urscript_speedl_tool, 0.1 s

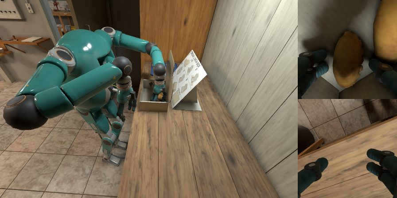R -92 444 447, 1 100 0, 39 0 92, 58, tips 0 -38 145, 12 37 147, -12 37 147. L 80 579 686, 5 100 -7, 73 1 69, 62, tips 0 41 145, 12 -38 146, -12 -36 146. Base. Camera 599, 1 62 78, 100 -2 0

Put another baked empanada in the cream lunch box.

speedl(in_tool([0.000, 0.000, 0.000, 0.00, 0.00, 0.00]), a=5) # right
rq_move(136) # right
set_thumb([0.000, 0.000, 0.000]) # right
set_index([0.000, 0.000, 0.000]) # right
set_middle([0.000, 0.000, 0.000]) # right
speedl(in_tool([-0.011, 0.000, -0.096, 0.00, 0.00, 0.00]), a=5) # left
rq_move(132) # left
set_thumb([0.000, 0.000, 0.000]) # left
set_index([0.000, 0.035, -0.002]) # left
set_middle([0.000, 0.014, 0.000]) # left
set_base([0.000, 0.000, 0.00])
